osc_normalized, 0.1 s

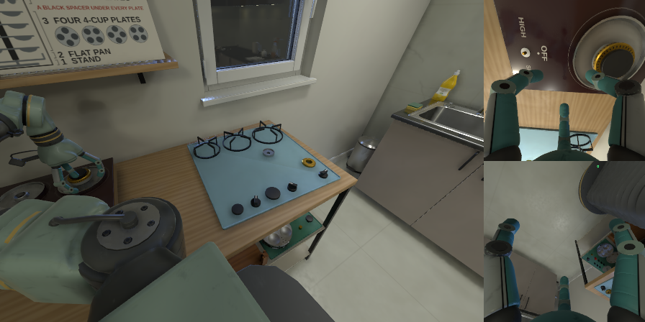R 346 -319 303, 0 0 -100, 0 100 0, 142, tips 0 -82 147, 71 41 147, -71 41 147. L -70 712 140, 0 0 -100, -42 91 0, 75, tips 0 46 147, 39 -23 146, -39 -23 147. Base. Head 50 40. Camera 75 67 559, 49 59 -65, 77 -64 0

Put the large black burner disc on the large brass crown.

[0.000, 0.000, 0.000, 0.000, 0.000, 0.000, -1.00, 0.000, 0.000, 0.000, 0.000, 0.000, 0.000, 0.000, 0.000, 0.000, 0.107, -0.118, -0.011, -0.006, -0.007, -0.057, -0.05, 0.000, 0.000, 0.000, 0.000, 0.000, 0.000, 0.000, 0.000, 0.000, 0.000, 0.000, 0.000, 0.000, 0.000]
